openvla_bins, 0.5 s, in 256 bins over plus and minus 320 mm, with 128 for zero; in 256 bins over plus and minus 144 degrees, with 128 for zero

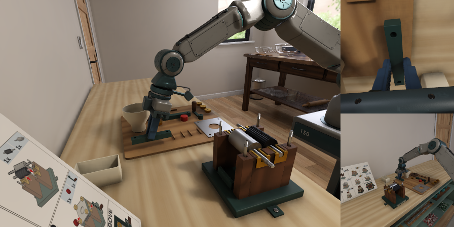R -62 63 584, -26 92 28, 29 35 -89, 19. Base. Camera 342, -6 -92 -39

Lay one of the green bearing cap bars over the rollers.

167 102 99 128 128 128 23 128 128 128
